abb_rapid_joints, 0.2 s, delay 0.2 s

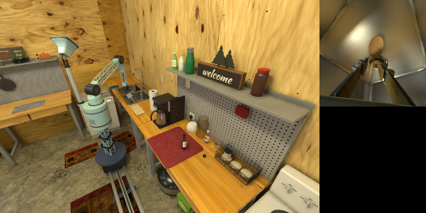R joints 6 65 116 -101 30 3, 677 -232 805, 2 -50 -87, 100 5 0, 39. Torso joints 311. Base. Camera -1290 -1348 2033, 81 29 -51, 30 -95 -6
MoveAbsJ [5.6,65.4,116.1,-100.9,30.3,3.1], vmax, fine, tool0;
g_MoveTo 39.5;
Set_torso [311.4];
Set_base [0.0,0.0,0.0];

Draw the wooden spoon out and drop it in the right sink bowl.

MoveAbsJ [5.7,59.7,118.7,-95.5,29.6,-3.2], vmax, fine, tool0;
